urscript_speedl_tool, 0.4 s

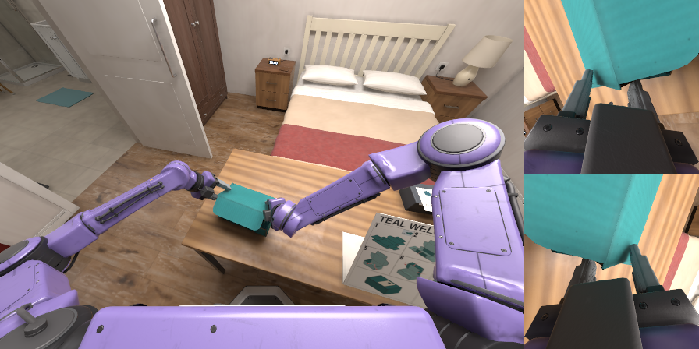R 32 602 299, -20 83 52, -16 -56 82, 49. L -160 601 379, 51 83 23, -69 55 -47, 51. Base. Head 0 52. Camera 717, 0 79 62, 100 0 0

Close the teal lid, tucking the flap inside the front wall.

speedl(in_tool([0.000, 0.000, 0.000, 0.00, 0.00, 0.00]), a=5) # right
rq_move(122) # right
speedl(in_tool([0.002, 0.001, 0.003, 0.00, 0.00, 0.00]), a=5) # left
rq_move(117) # left
set_base([0.000, 0.000, 0.000])
set_head([0.00, 0.00])
